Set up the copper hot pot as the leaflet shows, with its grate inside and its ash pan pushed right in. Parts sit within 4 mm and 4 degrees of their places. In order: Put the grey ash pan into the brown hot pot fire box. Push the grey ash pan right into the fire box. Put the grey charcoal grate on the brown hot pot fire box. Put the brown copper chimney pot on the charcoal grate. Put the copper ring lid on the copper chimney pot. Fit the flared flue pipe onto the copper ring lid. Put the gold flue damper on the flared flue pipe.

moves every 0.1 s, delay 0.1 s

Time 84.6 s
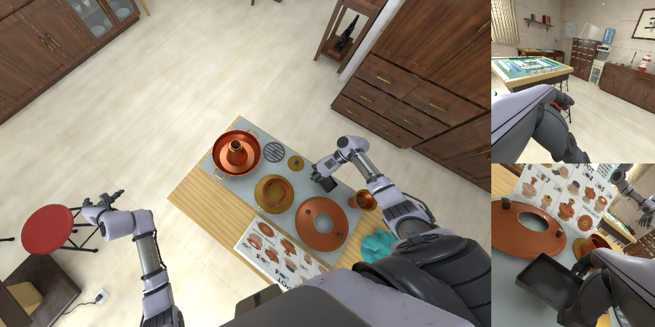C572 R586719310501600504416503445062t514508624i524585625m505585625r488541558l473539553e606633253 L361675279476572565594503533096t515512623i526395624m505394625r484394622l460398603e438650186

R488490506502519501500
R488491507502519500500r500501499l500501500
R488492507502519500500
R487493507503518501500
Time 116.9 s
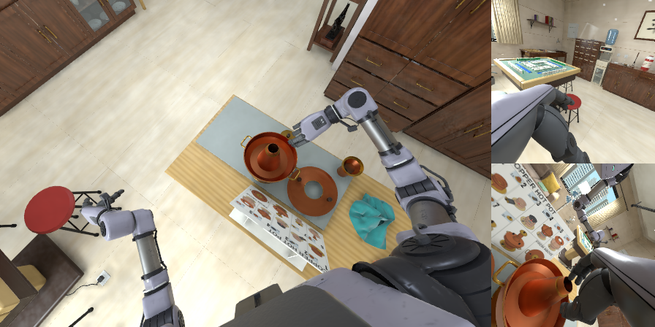C572 R555663324464592516425482436040t515519624i523575625m505575625r489540566l473538560e617624265 L371676275476572565595503531096t515512623i526395624m505394625r484394622l460398603e446651181

B472496435
B475497441
B480497455
B487498469
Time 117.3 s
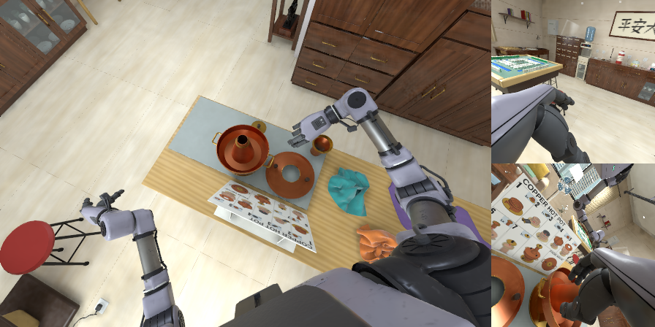C572 R549664323464592516425482437040t515519624i523575625m505575625r489540566l473538560e613625260 L364677276477572565595503531096t515512623i526395624m505394625r484394622l460398603e439652182

B494499486
hold
hold
hold
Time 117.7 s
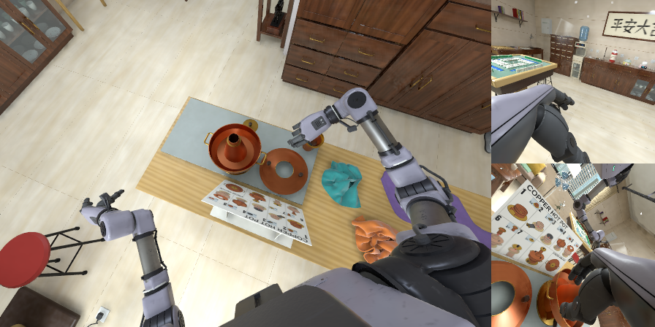C572 R548664333464592515428482433040t515519624i523575625m505575625r489540566l473538560e615625273 L366676278474572564594503535096t515512623i526395624m505394625r484394622l460398603e445652187

hold
hold
hold
R502506498500501500500
R505513495499503501500
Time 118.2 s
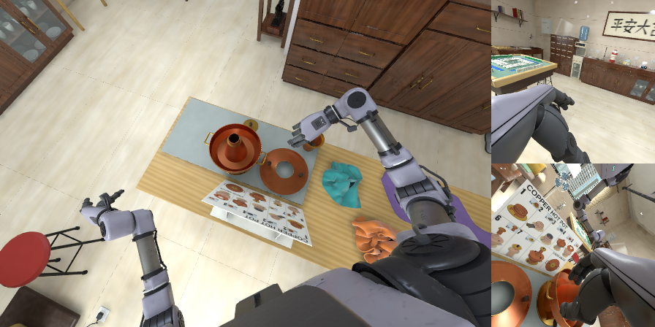C571 R552661332464592515426482435040t515519624i523575625m505575625r489540566l473538560e617622270 L368673279475572564594503533096t515512623i526395624m505394625r484394622l460398603e446649186

R508521492497507502500
R509526492495512503500
R510528491494515505500
R510527490493516505500
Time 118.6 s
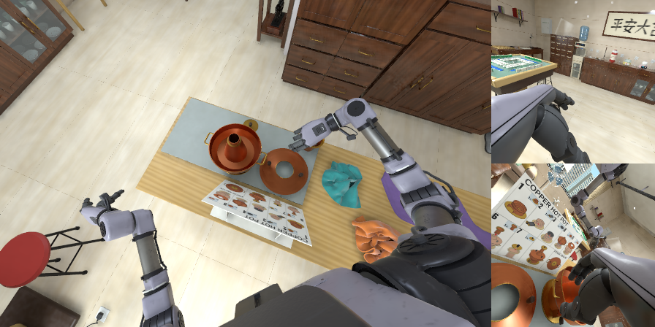C571 R555671328463592515419476446040t515519624i523575625m505575625r489540566l473538560e622621263 L368673279475572564594503533096t515512623i526395624m505394625r484394622l460398603e446649186

R511527490493516505500
R511527490493516505500
R512527489494516505500
R512527488494516505500
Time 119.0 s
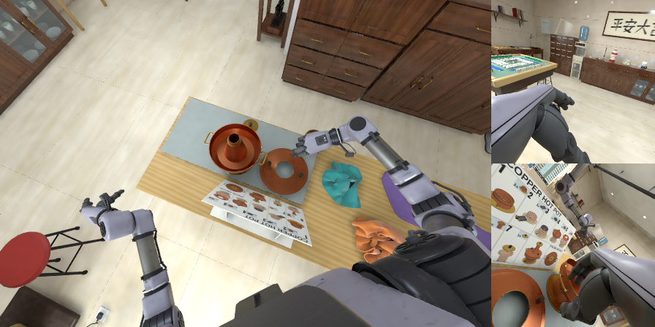C572 R556686326459590514412465468040t515519624i523575625m505575625r489540566l473538560e624623258 L366676278474572564594503535096t515512623i526395624m505394625r484394622l460398603e445652187

R512526489493516505500
R512526489493517505500
R513527488493517504500
R512527488493516504500
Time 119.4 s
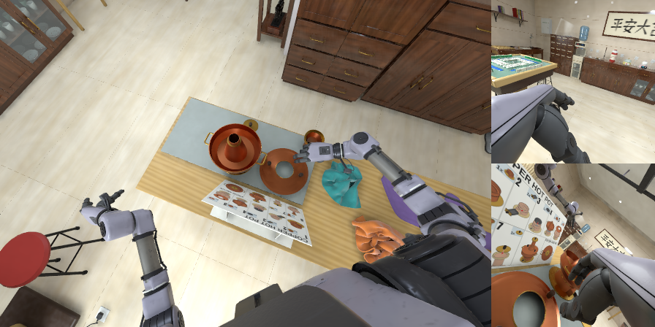C571 R564694319457589516410457495040t515519624i523575625m505575625r489540566l473538560e627620249 L368673279475572564594503533096t515512623i526395624m505394625r484394622l460398603e446649186

R511528489493516505500
R510528489494516505500
R510527489494515504500
R510527489494513504500
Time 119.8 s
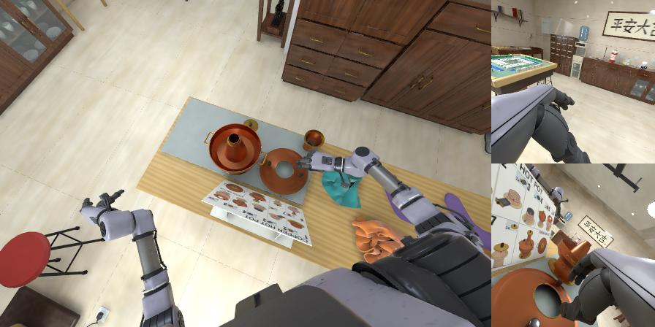C572 R565707317454587517414452517040t515519624i523575625m505575625r489540566l473538560e624626247 L366676278474572564594503535096t515512623i526395624m505394625r484394622l460398603e445652187

R508523491496509503500
R505517494498505501500
R503508497
hold
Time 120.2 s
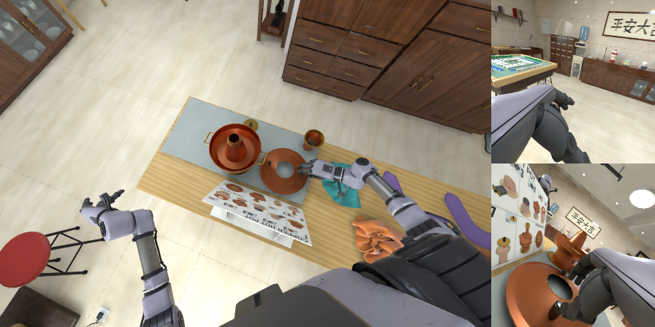C572 R569717313453586518419450531040t515519624i523575625m505575625r489540566l473538560e620630244 L366676278474572564594503535096t515512623i526395624m505394625r484394622l460398603e445652187

hold
R500500500
R500501500
R500505500
R500509501
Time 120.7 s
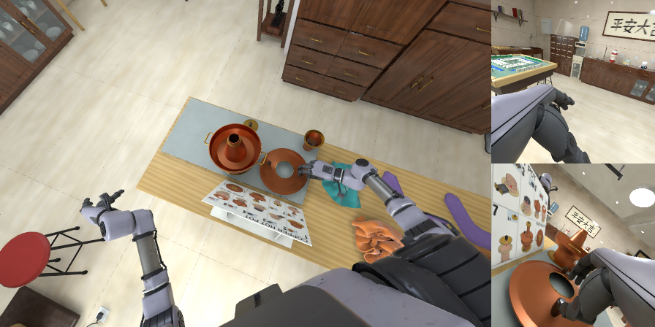C571 R572715311454587519420450533040t515519624i523575625m505575625r489540566l473538560e621628242 L368673279475572564594503533096t515512623i526395624m505394625r484394622l460398603e446649186

R499515501
R498519501t500502500i500498500m500498500
R498517501t500506500i499494500m500495500
R499513500t500509500i499491500m500491500
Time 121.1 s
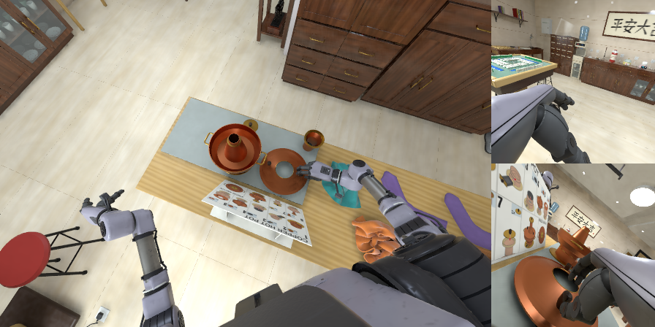C571 R571721311454587519420450533039t515520624i523574626m505574625r489540566l473538560e615632244 L368673279475572564594503533096t515512623i526395624m505394625r484394622l460398603e446649186

R500507500500500500500t500511500i499489500m500490500
Rt500511500i499489500m500489500
Rt500498500i499494500m500495500
R499500501t500500499m500499499
